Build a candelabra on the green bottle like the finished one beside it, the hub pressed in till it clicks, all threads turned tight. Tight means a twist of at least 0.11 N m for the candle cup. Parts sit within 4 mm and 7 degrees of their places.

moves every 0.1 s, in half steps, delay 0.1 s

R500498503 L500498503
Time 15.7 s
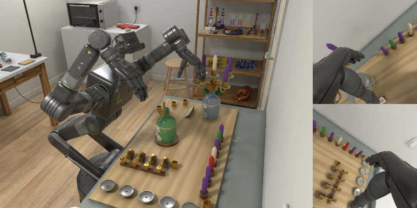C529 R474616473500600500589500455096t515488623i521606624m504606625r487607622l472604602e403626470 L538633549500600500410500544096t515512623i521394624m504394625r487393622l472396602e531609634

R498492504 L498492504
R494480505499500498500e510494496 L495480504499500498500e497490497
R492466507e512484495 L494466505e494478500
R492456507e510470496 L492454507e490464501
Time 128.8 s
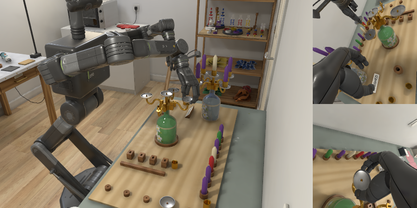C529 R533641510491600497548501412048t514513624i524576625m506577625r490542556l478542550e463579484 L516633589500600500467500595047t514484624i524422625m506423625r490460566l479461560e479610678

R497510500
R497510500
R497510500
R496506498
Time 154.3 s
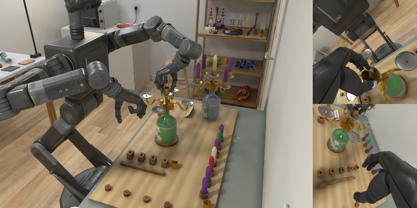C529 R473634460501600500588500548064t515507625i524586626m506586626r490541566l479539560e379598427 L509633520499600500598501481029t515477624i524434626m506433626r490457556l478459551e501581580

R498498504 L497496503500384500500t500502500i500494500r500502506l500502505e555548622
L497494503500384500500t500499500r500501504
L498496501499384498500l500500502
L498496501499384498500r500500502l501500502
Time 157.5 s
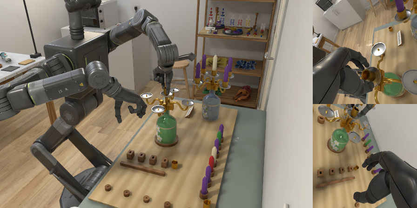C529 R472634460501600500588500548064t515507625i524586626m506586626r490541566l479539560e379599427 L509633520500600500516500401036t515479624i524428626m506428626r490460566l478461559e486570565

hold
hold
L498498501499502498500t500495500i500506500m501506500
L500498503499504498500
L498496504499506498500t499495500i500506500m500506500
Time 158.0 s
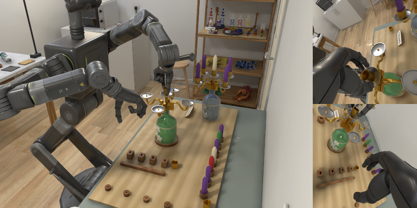C529 R473634460500600500588500548064t515507625i524586626m506586626r490541566l479539560e379599427 L509633519500600500515500401031t516476624i524431626m506431626r490460566l478461559e486569565

L498496504500506500500t499496500i500506500m500506500e505504503
L497498503500510500500t500501500i500506500m500506500e508508503
L500500503500516500500i500507500m500504500e508508503
L500500503500536500500t500498500i500502500m500502499e513506512
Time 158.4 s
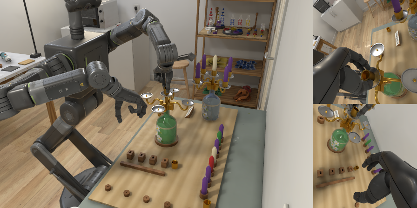C529 R473634460500600500588500548064t515507625i524586626m506586626r490541566l479539560e379598427 L509633520501600500511500401023t515474625i524437626m507436626r490460566l478461559e487570566

L498498501500558500500t500490498i499503499m500504498r500500499e525510526
L497498500500584500500t501483496i498506498m499507497r500500497l501499498e538518538
L498500501500602500500t501480494i498509496m499510496e549530550
L498498501498612501500r500500497l501499497
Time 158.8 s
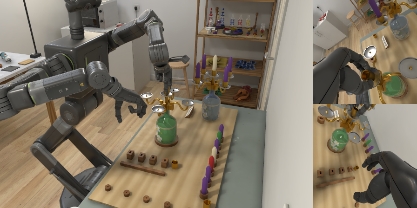C529 R473634460500600500588500548064t515507625i524586626m506586626r490541566l479539560e379598427 L509633519500600500465500406020t516473624i524438626m506437626r490460564l479461558e494573573

L498496501497614500500t500482495r500500497e520472562
L497496503499614498500t499483495l500500498e509454569
L497498503502614499500t499482495r500500497l500500498
L497498503500616500500
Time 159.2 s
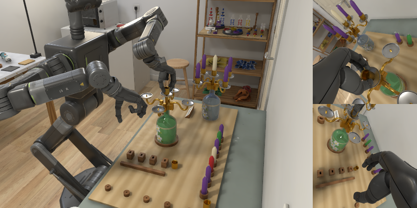C529 R473633460501600500588500548064t515507625i524586626m506586626r490541566l479539560e379598427 L509633519500600499409500458019t516472624i524438625m506438626r490460561l479460555e498568587

L497498503500614500500r500499497l500499498
L498498504498614501500
L497498505500614500500t499483495r500499498l500499498
L497498505500612500500e525542595
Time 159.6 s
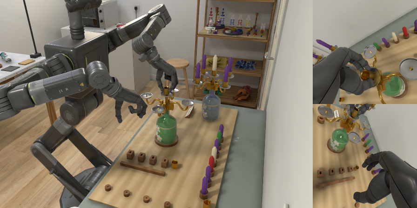C529 R473634460500600500588500548064t515507625i524586626m506586626r490541566l479539560e379599427 L509633519500600500406500535019t516472624i524438625m506438626r490459558l479459553e505573607

L497498505500610500500r499499498l500499498
L498498504498602501500
L500498506500596503500
L500498506500592503500
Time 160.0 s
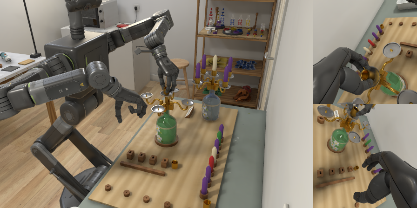C529 R473634460500600500588500548064t515507625i524586626m506586626r490541566l479539560e379598427 L508633519500600500454500589019t516472624i524438625m506437626r490458556l478458551e508582621

L500498503500592503500e517570504
L500498503500592503500e520594483
L501498504500598503500
L500498506500604503500t498486496i499508498m500509496r500499500
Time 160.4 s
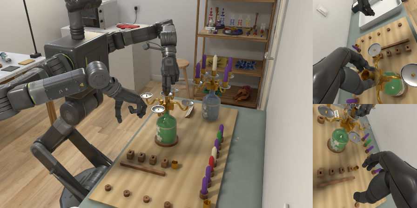C529 R472634460501600500588500548064t515507625i524586626m506586626r490541566l479539560e379599427 L508633519500600501515499599019t516472624i524438625m506437626r490458556l478458551e511598618

L501498504500612500500t498487496
L501498504501614502500t498485496
L501498504501614502500t499483495i498510497m500511496e489498390
L500498503501616502500
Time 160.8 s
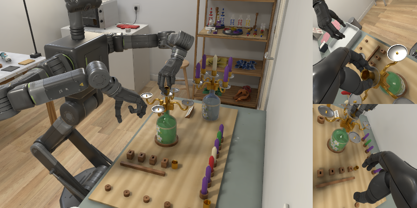C529 R472634460501600500588500548064t515507625i524586626m506586626r490541566l479539560e379599427 L508633520500600500579499561019t515472624i524438626m506437626r490457556l478458551e511603601

L500498503500616500500m500511495e469466389
L500498503501616502500e460448387
L500498503502602499500e457434408
Re500504500 L500498503502584499500e451422423
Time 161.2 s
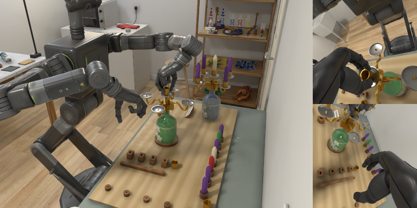C529 R473634460500600500588500548064t515507625i524586626m506586626r490541566l479539560e379599427 L508633520500600500599500488019t515472624i524438626m506437626r490457556l478458551e505594581

L500498503502572499500e445412434
L500498503502570499500e432410432
L500498503500576497500e428422433
L500496503500580497500e436444445
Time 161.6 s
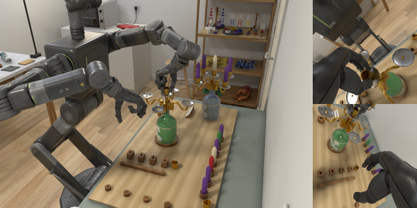C529 R473634460500600500588500548064t515507625i524586626m506586626r490541566l479539560e379599427 L508633520500600500581500441019t515472624i524439626m506437625r490457556l478458551e493578569

L498496504500562500500
hold
L500498503500508500500m500509497
Lt499483495i498508497
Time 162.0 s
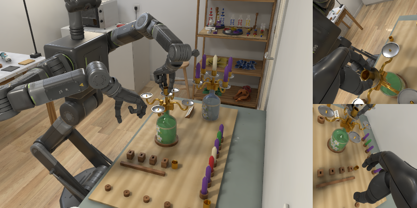C529 R473634460500600500588500548064t515507625i524586626m506586626r490541566l479539560e379599427 L509633520500600500556500417019t515472624i524439625m506438625r490457556l478458551e489574565

Lt499488497i498506498m500507497
Lt500492498i499504499m500505498
L498498504500498500500t500498500i500501500m500501500
L498498504500496500500t500501500i501500500m500499500
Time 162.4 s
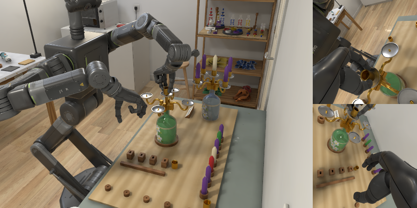C529 R473634460500600500588500548064t515507625i524586626m506586626r490541566l479539560e379599427 L509633520501600500556500417021t514473624i524438626m506437626r490457556l478458551e489574565

L497498503500490500500i500499500m500499500
L498498501500474500500t500501500i500498500m500498500
L500498503499438498500t500502500i500497500m500497500e532522528
L500498503497404500500t500506499i500491499m500493499r500501502l500501501e557534559
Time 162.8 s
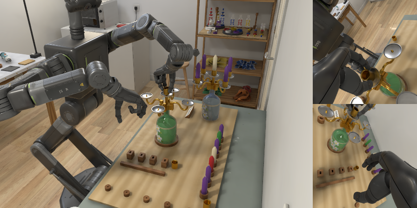C529 R472634460501600500588500548064t515507625i524586626m506586626r490541566l479539560e379599427 L508633519501600501572500430025t514475625i524436626m506434626r490457556l478458551e491576567

L500500506498384501500i499490499m500493499r500503503l501503503e571540587
L500500506498378501500t501502500i499494500r500502506l500501504e572542607
L498496504500378500500m500498500r500501504l500501503e564542619
L497494503498378501500r500500503l501501505e552536624
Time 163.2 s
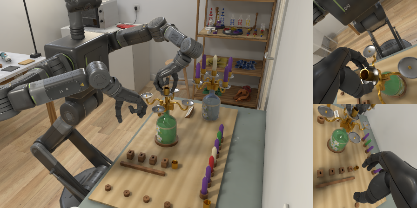C529 R473633461500600500588500548064t515507625i524586626m506586626r490541566l479539560e379599427 L509634520501600501600499504037t515479624i524427625m506427625r490460561l478460554e505584587

L497494503497380500500r500500502
L497496503497380500500r500500502l501500504
L496496501497380500500r500500502l500500502e497456609
L496498501497380500500r500500502
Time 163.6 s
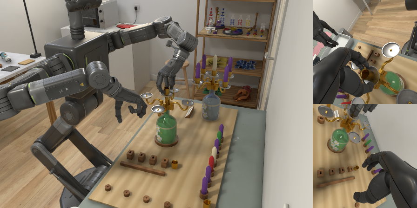C529 R473634460500600500588500548064t515507625i524586626m506586626r490541566l479539560e379599427 L508633520500600501565499576037t515479624i523427626m506427625r490460564l479461559e508582610

L497496503499386498500r500500502e464410563
L497496503499392498500
L496498501497398500500r500500501e423364490
L494498500498402501500
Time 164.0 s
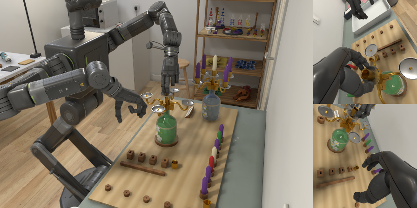C529 R473634460500600500588500548064t515507625i524586626m506586626r490541566l479539560e379599427 L508633519500600501496499600036t515479624i523427626m506427625r490460566l479461559e499562617

L497498503498408501500e363350410
L500496503500422500500
L503496503499432498500e372420399
L503496503499438498500e406454423
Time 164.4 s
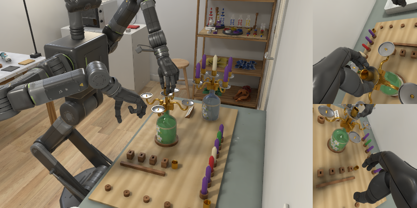C529 R472634460501600500588500548064t515507625i524586626m506586626r490541566l479539560e379599427 L508633519500600500445499583036t515479624i523427626m506427625r490460566l479461559e474538599

L501498504500432500500e423474429
L501500504500416500500e438490435
L500500500500400500500e464504441
L500498497499388498500e502520448
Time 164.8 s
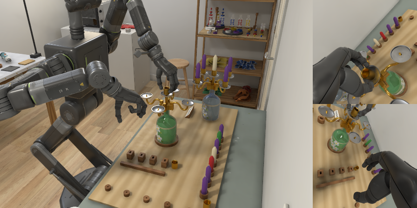C529 R472634461500600500588500548064t515507625i524586626m506586626r490541566l479539560e379599427 L508633520500600501409500542036t515479624i523427626m506427625r490460566l479461559e462535586

L502498499500382500500e535538451
L501500502498378501500e557554450
L500502503498378501500e571570451
L500500503500380500500e579584450
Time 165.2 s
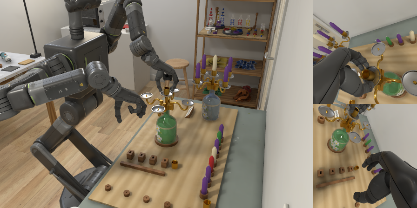C529 R472633460501600500588500548064t515507625i524586626m506586626r490541566l479539560e379599427 L508633519500600499407500462036t515479624i523427626m506427625r490460566l479461559e471544577

L500500503501380502500e581600453
L500500503500378503500e578610459
L500502503500384503500e569612467
L500502506500404503500e554596477
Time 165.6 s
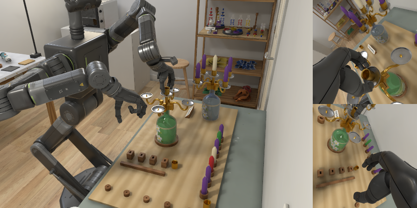C529 R472634460500600500588500548064t515507625i524586626m506586626r490541566l479539560e379599427 L508633519501600500463500407036t515479624i523427626m506427625r490460566l479461559e486564570

L501500507500422500500
L499502508500434500500e500526479
L497500505500444500500e469490471
L497498503498466501500
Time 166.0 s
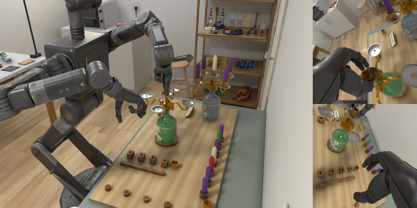C529 R473634460500600500588500548064t515507625i524586626m506586626r490541566l479539560e379599427 L508634520500600501510501400036t515479624i523427626m506427625r490460566l479461559e487570566

L498496501e483490486
hold
hold
L503498503500502500500t500499500i500502500m500501500
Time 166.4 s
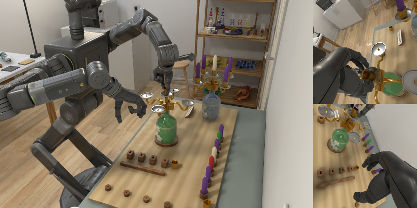C529 R473634460500600500588500548064t515507625i524586626m506586626r490541566l479539560e379599427 L508633520500600500516500401036t515479624i523427626m506427625r490460566l479461559e485569564

L503498503500504500500t500495500i500506500m500505500e506508500
L500498503500506500500e508508503
L498498504500506500500t500495500i500506500m500505500e510508505
L498498504500510500500t500496500i500506500m500505500e505504503
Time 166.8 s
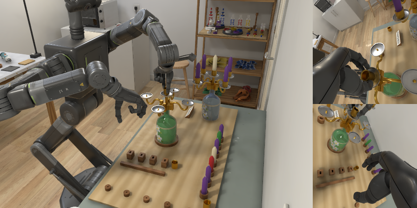C529 R473634460500600500588500548064t515507625i524586626m506586626r490541566l479539560e379599427 L509633520500600500512500401027t515475625i523434626m506432625r490460566l479461559e487570565

L500498503500516500500t500501500i500506500m500505500e507506505
L500498503500536500500i500506500m500505500e512504514
L497500503498558501500i500501500m500502500e525510526
L498500501498584501500t500491498i499504498m500502498e538518541
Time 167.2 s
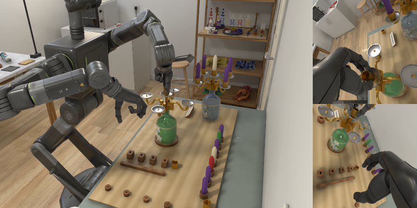C529 R472634460500600500588500548064t515507625i524586626m506586626r490541566l479539560e379599427 L509633520500600500489500401023t515476625i524438626m506437626r490460566l479461559e490571568

L499498498500604500500t501484496i499507497m500505497r500500497l501500498e549532550
L499496498499612498500t501480495i499510497m500507497
L500496500499614498500r500500497l501500497e517468562
L498496501499614498500t502483495m500508497r500500497l501500497
